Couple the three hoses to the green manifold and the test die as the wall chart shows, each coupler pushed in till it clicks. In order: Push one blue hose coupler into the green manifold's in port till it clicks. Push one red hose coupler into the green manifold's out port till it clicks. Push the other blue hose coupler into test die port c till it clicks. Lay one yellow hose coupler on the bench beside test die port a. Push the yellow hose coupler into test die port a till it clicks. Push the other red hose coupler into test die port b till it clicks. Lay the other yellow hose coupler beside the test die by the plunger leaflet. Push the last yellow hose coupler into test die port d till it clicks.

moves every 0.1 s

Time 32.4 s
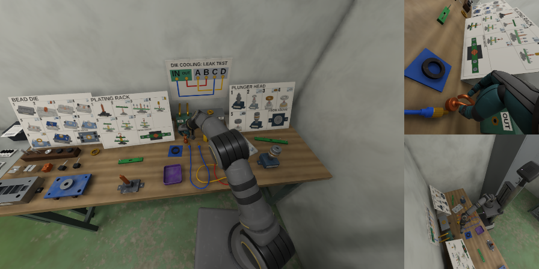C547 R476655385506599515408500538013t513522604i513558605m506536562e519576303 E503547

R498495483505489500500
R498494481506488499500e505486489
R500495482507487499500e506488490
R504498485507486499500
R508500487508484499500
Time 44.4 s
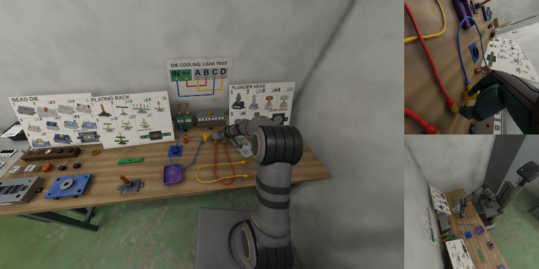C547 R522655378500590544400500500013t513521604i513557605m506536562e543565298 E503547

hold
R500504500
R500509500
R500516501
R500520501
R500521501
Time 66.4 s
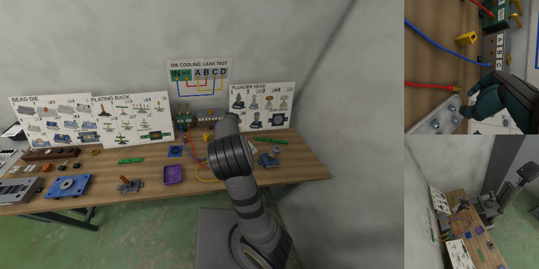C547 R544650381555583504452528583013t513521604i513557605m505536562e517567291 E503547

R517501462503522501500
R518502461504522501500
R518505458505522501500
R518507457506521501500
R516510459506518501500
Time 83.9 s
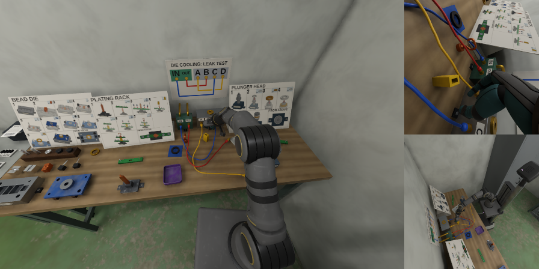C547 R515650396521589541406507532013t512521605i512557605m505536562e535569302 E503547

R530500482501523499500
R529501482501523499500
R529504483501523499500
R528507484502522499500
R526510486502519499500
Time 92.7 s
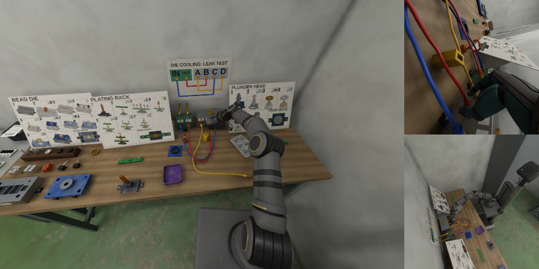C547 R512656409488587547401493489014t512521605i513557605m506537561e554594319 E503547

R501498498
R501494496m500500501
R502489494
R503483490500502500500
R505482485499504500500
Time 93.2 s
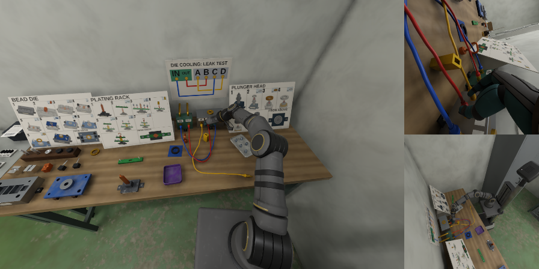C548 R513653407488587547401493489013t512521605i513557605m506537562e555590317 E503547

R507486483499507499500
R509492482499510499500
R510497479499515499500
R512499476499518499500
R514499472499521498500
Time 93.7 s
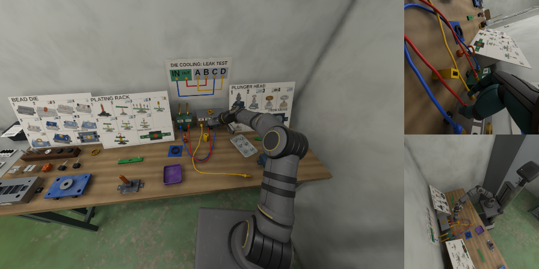C547 R517650399498588548400494507013t512521605i513557605m506537562e558577308 E503547

R515499471499522498500
R515499471498522498500
R515500471498522499500
R515500471498522499500
R515500471498523498500
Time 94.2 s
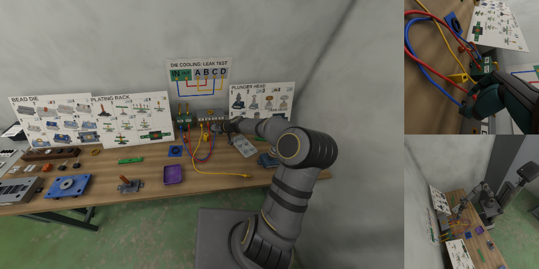C547 R524650386515589544408496539013t512521605i513557605m506537562e558565294 E503547

R515500471498523498500
R515500471499522498500
R516500471499522498500
R516500471499522498500
R515500472498523498500
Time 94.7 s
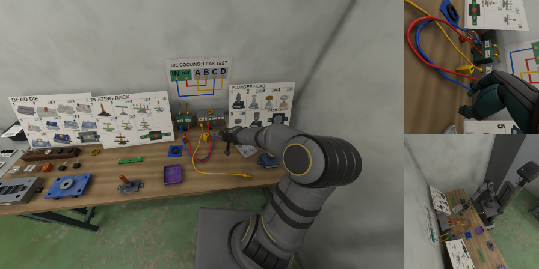C547 R531649373531589534427500568013t512521605i513557605m506537562e553557283 E503547

R515500472498523498500
R516500472498523498500
R516500471499523498500
R517501471498522498500
R516501472498522498500
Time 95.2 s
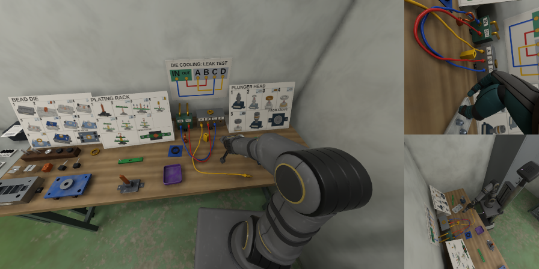C547 R538649360543588519455502589013t512521605i513557605m506537562e544553272 E503547

R516501473498522498500
R516501473498523498500
R516501472499523498500
R516501472499523498500
R516502472499523498500
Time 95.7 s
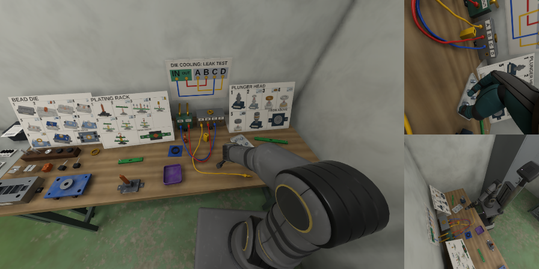C547 R545650347549587502488505599013t512521605i513557605m506537562e541552265 E503547

R516504473498523498500
R516507474498522498500
R516509475498521498500
R514510478499519499500
R512509481499516499500
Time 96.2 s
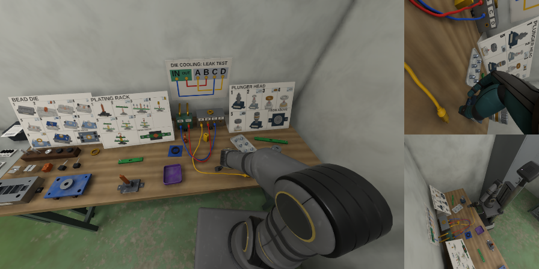C547 R552652335548586484521507598013t512521605i513557605m506537562e541552264 E503547

R509508485499512499500
R507506490499509499500
hold
hold
R501500500
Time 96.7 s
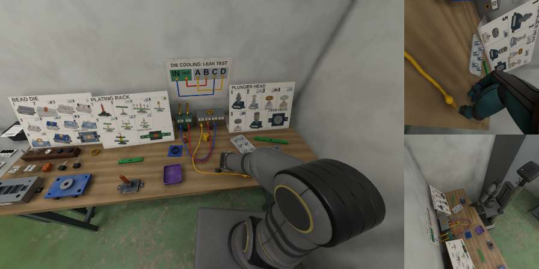C547 R554655331547585477533507594013t512521605i513557605m506537562e541553266 E503547

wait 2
R501504500
R500510500
R500517500
R500521500
R500522500
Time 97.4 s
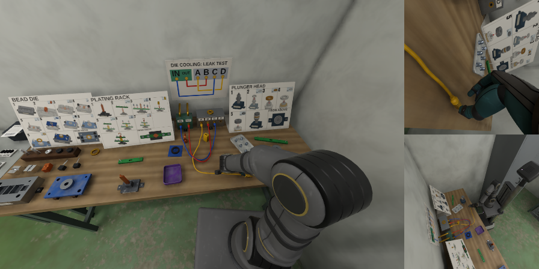C547 R554660330547585477533507594013t512521605i513557605m506537562e542553272 E503547

R500521500t500504500i500498500
R500518500t500506500i500495500
R500514499t500506500
R500509500t500506500i500495500
R500504500t500506500i500495500
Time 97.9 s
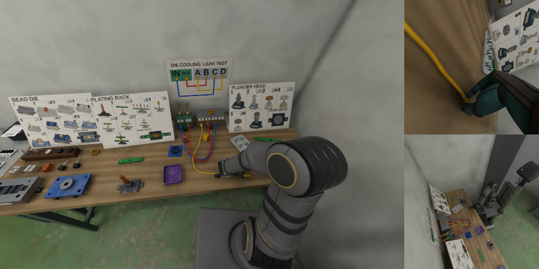C547 R554667330547585477533507594005t513527605i513553605m506537562e544556280 E503547

Rt500506500i501495500
Rt500506500i501494500
Rt500506500i501493500
Rt501503499i501496499
Rt501510497i502489497m500500499
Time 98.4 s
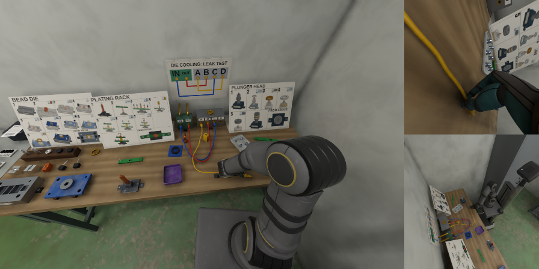C547 R554667330547585477533507594000t512532606i513550607m506537562e544556281 E503547

Rt501513496i502486496m500500497
hold
Rm500500497
Rm500500497
hold
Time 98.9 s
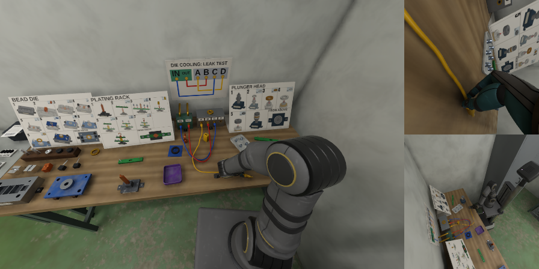C547 R554667330547585477533507594000t512533605i513550607m506537558e544556281 E503547

hold
R502496502m500500497
R502490504500499501500
R502485508500497500500t501511497i502488496
R501484511500494500500t501509498i502490497
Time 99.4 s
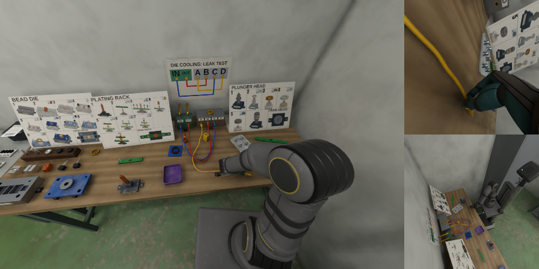C547 R554664332547585478531507595000t512533606i513549607m506537555e544555278 E503547

R499487513500490500500m500500501
R498491515500486500500
R496494516500483500500m500500502
R495495517500480500500
R494495518500478500500
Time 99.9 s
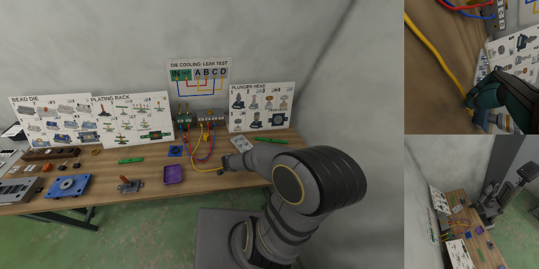C547 R553660339551585490508507599000t513533606i514549607m506537556e543554273 E503547

R494495519500477500500
R494495520500477500500
R494495521500478501500
R494495522500478501500
R494496522501477501500
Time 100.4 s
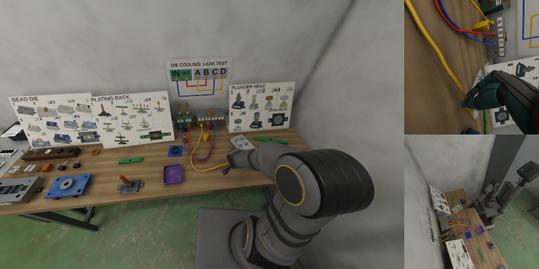C547 R550658349551586508474507596000t513533606i514549607m506537557e544554272 E503547

R494496522501477500500
R494497523500477500500
R493497524500478500500
R493498524500477500500
R494497524500477500500
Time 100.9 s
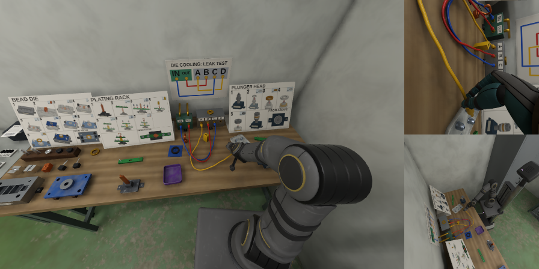C547 R547657359546585525442507581000t513533606i514549607m506537557e547555276 E503547

R494498524500477500500
R494497525500477500500
R493497526500477501500t500511497i501489497
R493497527501477501500t500511496i501488496
R494497527501477501500t501512496i502487496m500500499
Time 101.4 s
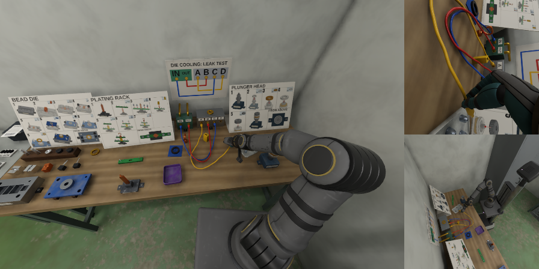C547 R543656370534586538418507557000t513533606i513549607m506537557e563560282 E503547

R494498526501477500500t501513496i502486496m500500498
R494498526500477500500e536528518
R494499526500477500500m500501498
R493499526500477501500t501515496
R494500526501478501500
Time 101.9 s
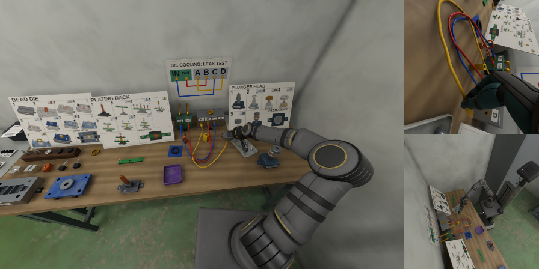C547 R540656382519586548404507525000t513532606i513548607m506538554e579572290 E503547

R494500527501478500500
R494500529500479500500t501516495i503486495
R494501531500481500500
R494502533500484500500
R495503533501487500500
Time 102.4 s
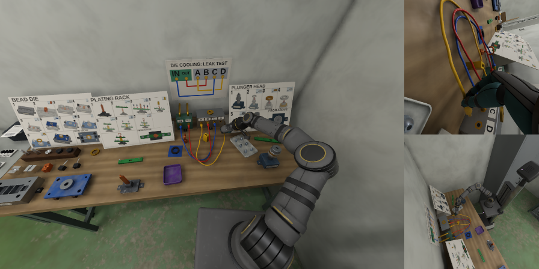C547 R536656396504586551400507496000t514534606i515549607m506538554e583588302 E503547

R496503529501491500500
R497502522501494500500
R498501512
R499500505t499512497i500486496
R500499501500500500500t499510497i499488496m500499501
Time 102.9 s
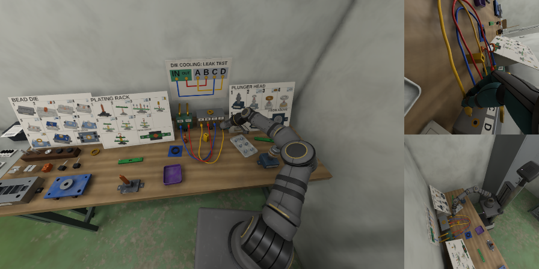C547 R535657403500585552401507489000t513534606i514549607m506538554e578596310 E503547

Ri500488496m500499502
hold
Rm500500502
R501502500500500501500
R502507499500500502500
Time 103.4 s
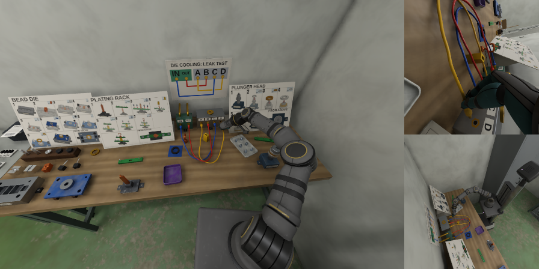C547 R535657403500585552401506489000t513531607i513546606m506537556e578596310 E503547

R504514499500500504500
R505520498501500505500
R505521498501500505500
R504519498
R502513499500500502500t500512497i501492498m500500501
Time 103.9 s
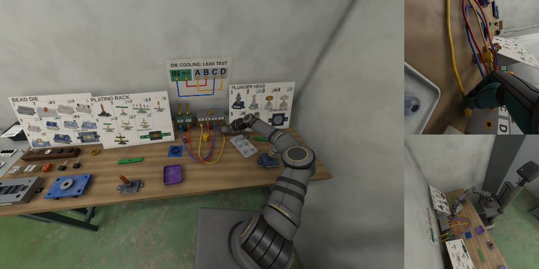C547 R537665402495585553401501489000t513531607i513546606m506537557e582602310 E503547

Rt500504498i500499499m500499503
Rt500495498i500507499m500500505
Rt500492498i499510499
R500500500t500491498i499509498
Rt500494499
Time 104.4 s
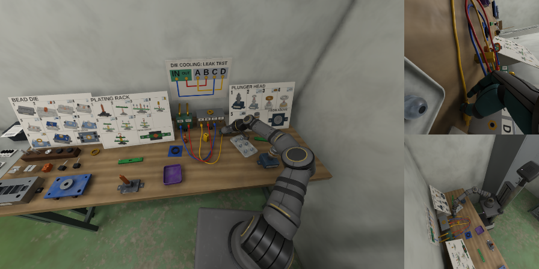C547 R537667402494585552401500489010t513524604i513555605m506537562e582603310 E503547

Rt500498500i500502500
hold
R500500500i500499500
R500501500i500499500
hold
R500501500
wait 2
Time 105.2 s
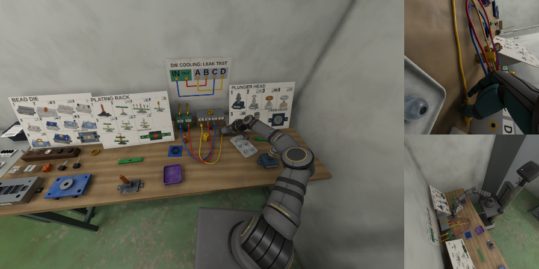C547 R537667402494585552401500489011t513523605i513556605m506537562e582604310 E503547

hold
R500499500500501500500
R500500501500503500500
R500500501500506500500
R499500501499509500500
R499500501499513500500
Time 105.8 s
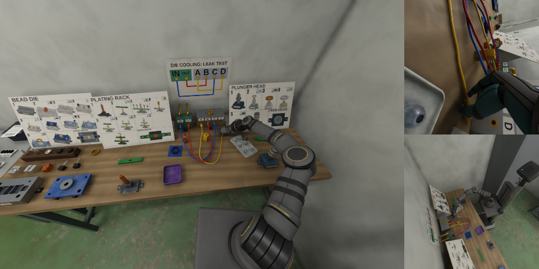C547 R536667403498585552400500497011t513523605i513556605m506537562e582602310 E503547

R499500501499515500500
R499500502499517500500
R498500502499517501500
R498500502499515501500
R499500501499512500500
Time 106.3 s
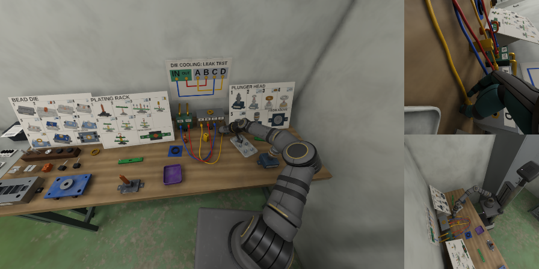C547 R536667403510586550402499521011t512523605i513556605m506537562e580595309 E503547

R500500501499509500500
R499500500499506500500
R500500500500504500500
R500500500
Rt501500500
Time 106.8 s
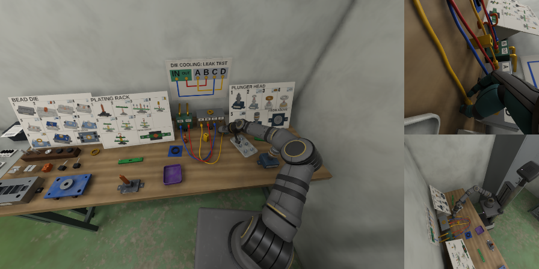C547 R536668404514586548404500529011t512523605i513556605m506537562e577592309 E503547

Rt501503500i500498500m499499501
Rt501505500i500496500
hold
Rt500506500i500495500
Rt501506500i501495500
Rt501506500i501495500
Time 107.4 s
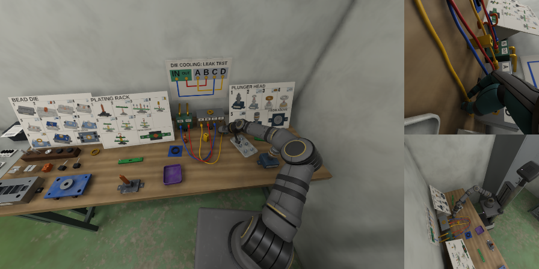C547 R536667404514586548404500529001t512529605i513551606m505536563e577592309 E503547

Rt501506500i501494500
Rt500506500i500498500
Rt501505498i501495498m500500499
Rt501508496i502491496m501500498
Rt501511496i502487496m501500497
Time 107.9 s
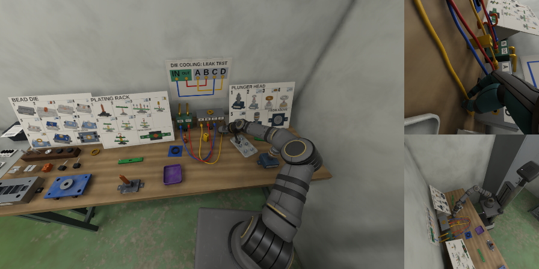C547 R536667404514586548404500529000t513532605i514549606m505536561e577592309 E503547

hold
Rm500500497
hold
hold
Rm500500497
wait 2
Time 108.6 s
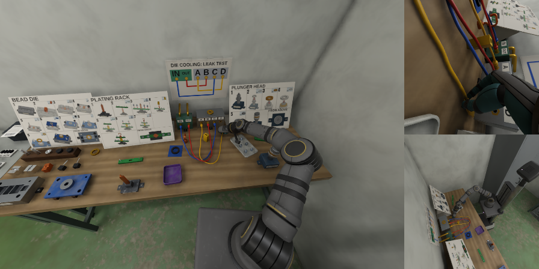C547 R536667404514586548404500529000t513532605i513548606m506536556e577592309 E503547

R501496500m500500498
R501491500499499500500
R501487500500497500500t501510497i502491497m500501498
R501487500500495500500t500508498i501493498m500501500
R500489500500491500500m500500501
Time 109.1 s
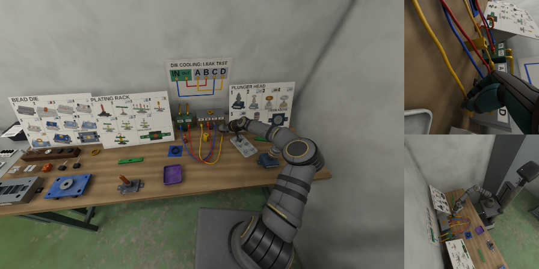C547 R536664403512586549403500525000t513531605i513548606m506537554e578591308 E503547

R500490500500488500500t500508498m500500502
R501490500500485499500
R501490499500483499500
R501490499500482499500
R501490499500483500500
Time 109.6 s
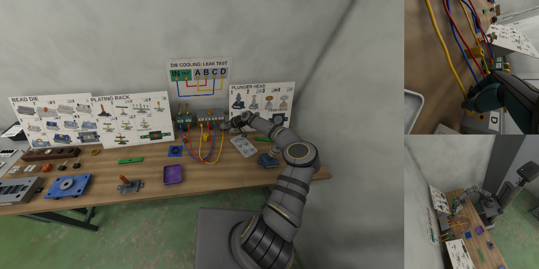C547 R536659403501586550400501501000t513531605i513549606m506537556e580596309 E503547

R501491499500484500500
R500493499500487500500
R500494500500490499500
R500496500500493500500
R500497500500496500500
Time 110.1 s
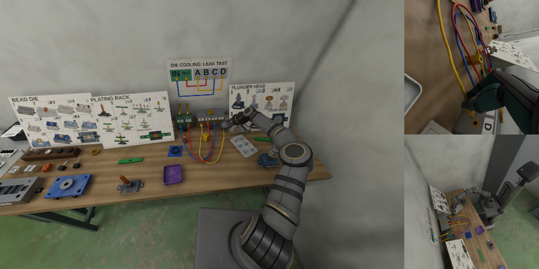C547 R536657403493586550401501484000t513532605i513549606m506537556e579599311 E503547

hold
hold
hold
R501499505
R500499509
R500499513
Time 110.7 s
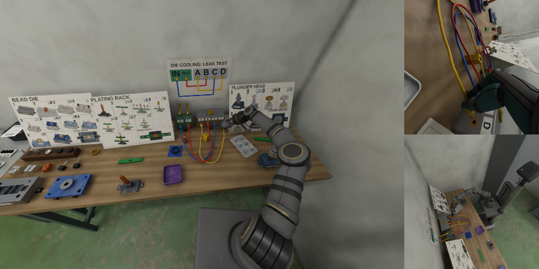C547 R536656404493586550401501483000t513532605i513549606m506537556e577600312 E503547

R498500513
R498501511
R496502509
R497501509
R498499510
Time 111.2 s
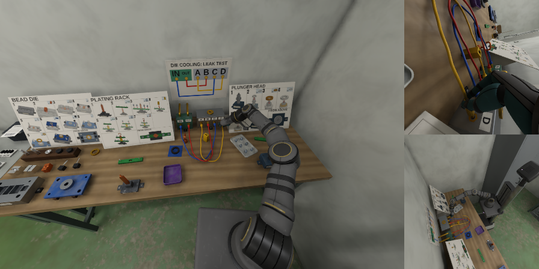C547 R535657409493587549401501483000t513532605i513549606m506537556e572604316 E503547

R500498512
R500499513
R500500515500501499500t498509497i501491497m500500501
R500500514t498509497
R500500513t497510497i501490497m500500499
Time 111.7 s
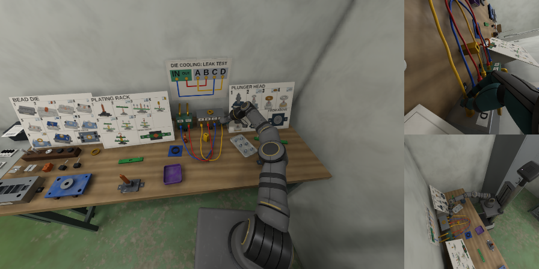C547 R534656414493587549401502483000t516532605i513549606m506537557e565608321 E503547

R501501509i502489497
R501501509501501500500t497511496m500500498
Rm500500498
Ri500489496
hold
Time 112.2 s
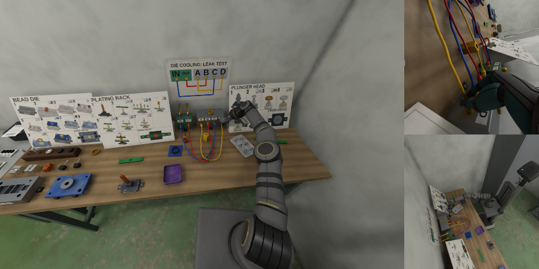C547 R534656414493587548402502483000t517532605i515548606m506537554e563610322 E503547

R501502507
R501501505
R501501502
R501501499
R501501496
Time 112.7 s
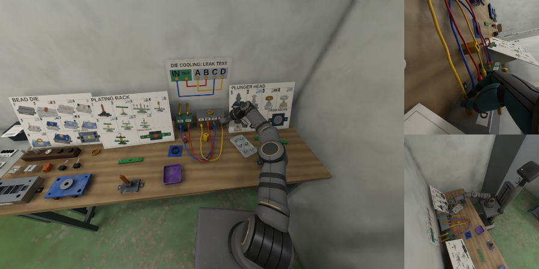C547 R534657413493587549401502483000t515532605i513548606m506537554e566608320 E503547

R501501496t498506498i501494498m500500502
Rt498497499i500502499
Rt499490499i500508499m500500504
Rt499490499i499509499
Rt499491500
